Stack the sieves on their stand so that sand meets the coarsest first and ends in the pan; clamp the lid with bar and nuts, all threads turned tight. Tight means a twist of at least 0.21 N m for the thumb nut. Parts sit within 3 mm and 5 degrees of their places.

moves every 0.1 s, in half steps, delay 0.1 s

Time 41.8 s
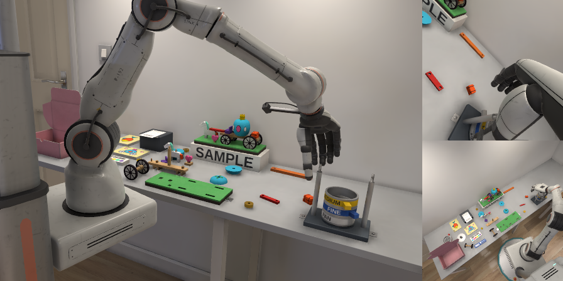C516 R573594507517598493540499592116t521498677i530635678m505635679r482636673l460637651e458485471

R409502564500480502500
R407502565500480502500l500500501
R411500564500482502500
R411500564500482502500
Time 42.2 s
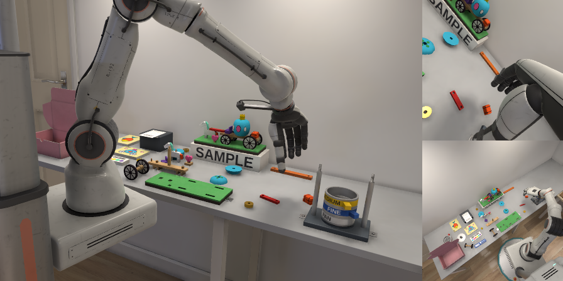C516 R554594521518598495527500596116t521498677i530635678m505635679r482636673l460636651e447481473

R409500564500480502500
R409500564501480504500
R409502564503480503500
R409502564502480501500
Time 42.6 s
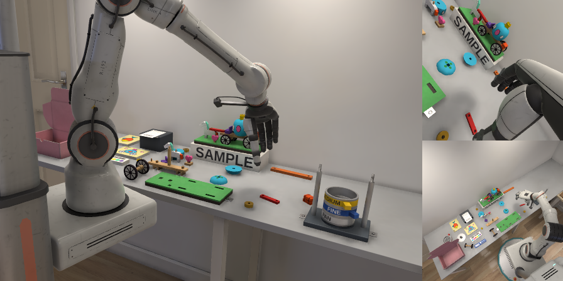C516 R534594536518598497513500599116t521498677i530635678m505635679r482636673l461635652e437479473

R409500564502480501500
R410500566500480502500
R412500566500480502500
R411500564503480503500
